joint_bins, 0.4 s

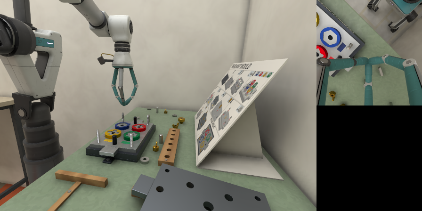R joints 115 27 -100 129 102 -79 -4, 439 9 913, 0 -1 -100, -23 97 -1, 0, tips 0 -9 195, 5 1 194, -4 1 194. Torso joints 269. Base. Camera 700 -579 1066, -19 95 -24, 98 20 2

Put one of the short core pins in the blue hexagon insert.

122 126 124 129 119 132 130 43 128 119 131 140 135 133 116 135 133 128 128 128 128
